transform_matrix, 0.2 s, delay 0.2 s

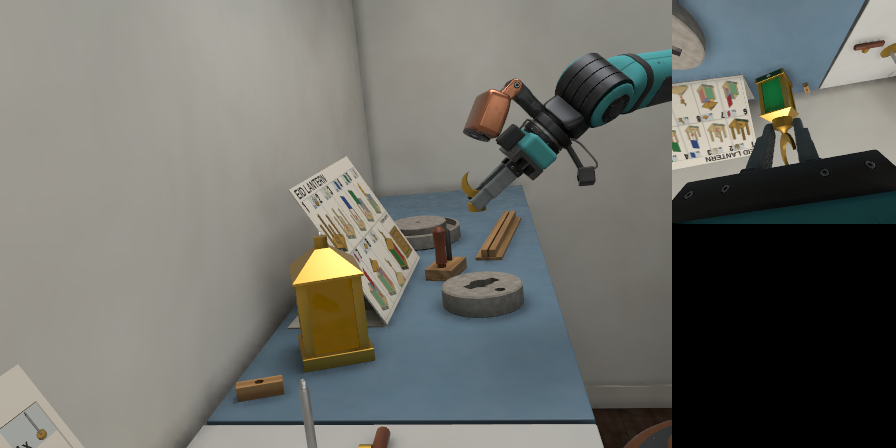R 361 480 244, 68 39 -62, -50 86 0, 26. Camera -48 1392 445, 58 -78 -21, -81 -57 -13
matrix: -0.540 -0.502 0.676 0.361 -0.314 0.865 0.391 0.480 -0.781 -0.001 -0.625 0.244; gripper: 0.026

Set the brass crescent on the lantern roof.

matrix: -0.482 -0.623 0.616 0.478 -0.383 0.782 0.492 0.529 -0.788 0.001 -0.615 0.249; gripper: 0.000
